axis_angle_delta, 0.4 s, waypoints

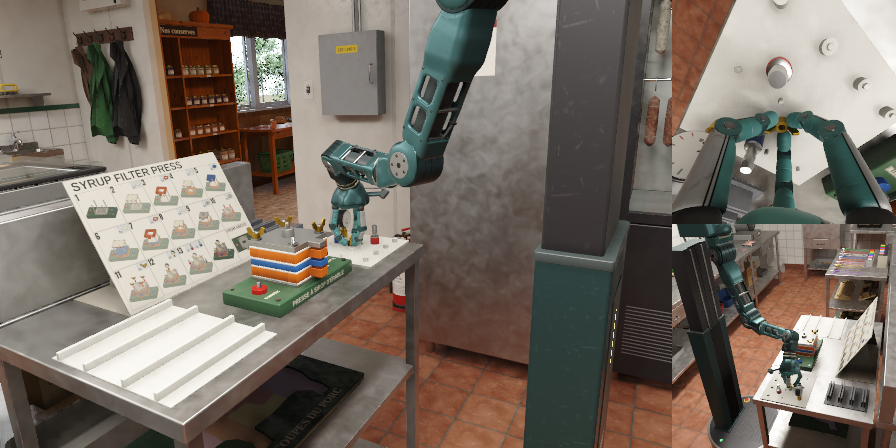R 467 -213 17, 0 0 -100, -18 98 0, 15, tips 0 -17 153, 11 6 153, -16 9 153. Base. Camera -231 902 435, 53 -80 -27, -84 -54 -4

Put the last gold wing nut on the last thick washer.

position: -0.2 2.6 4.1; rotation: 0.00 0.02 1.00 6.8; gripper: 0.0; thumb: 0.0 0.6 -0.2; index: -0.4 -0.3 -0.4; middle: 0.7 -0.4 -0.3
base: 0.0 0.0 0.0
